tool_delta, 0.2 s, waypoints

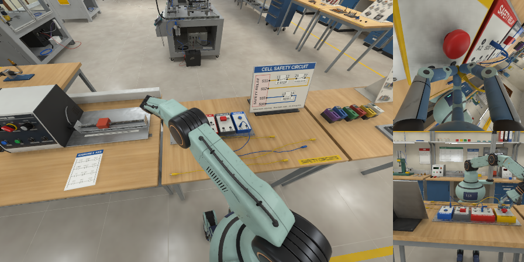R -66 642 475, 67 74 -6, 73 -67 -8, 8, tips 0 -11 142, 12 4 143, -12 4 144. Base. Camera 715, 0 81 58, 100 0 0

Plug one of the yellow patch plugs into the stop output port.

R501499501500500500492t500500501i493498497m508499497 B500500500
